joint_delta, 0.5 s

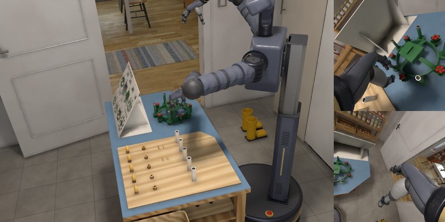R joints 125 45 -82 107 -89 97 -118, 481 -167 480, 0 0 -100, 100 0 0, 96, tips 15 -12 123, 21 106 124, 4 106 125, -13 107 122, -28 104 102. L joints 94 53 -114 129 39 -74 99, 472 198 116, 1 0 -100, -99 -17 -1, 23, tips 16 -30 123, 24 -68 125, 6 -69 124, -10 -40 65, -21 -39 59. Torso joints 744. Base. Camera -154 1746 1161, 35 -77 -54, -93 -36 -8

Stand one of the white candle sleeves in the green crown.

R500501500501500500501500 L569624532475610390547510t499508501i501497501m500497501r500500501l500500500 B500500500
